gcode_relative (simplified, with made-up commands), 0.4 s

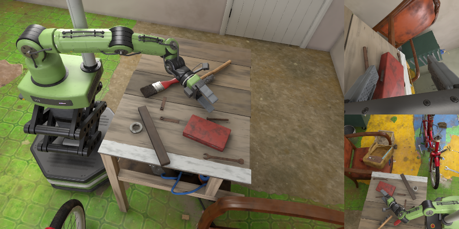R 120 687 91, 66 72 -21, 35 -6 93, 94. Camera 755 556 804, -62 -2 -78, -10 99 6

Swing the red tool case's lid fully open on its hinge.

G91 G1 X4.7 Y1.2 Z-5.2 A-0.2 B-0.2 C0.1 S94.0
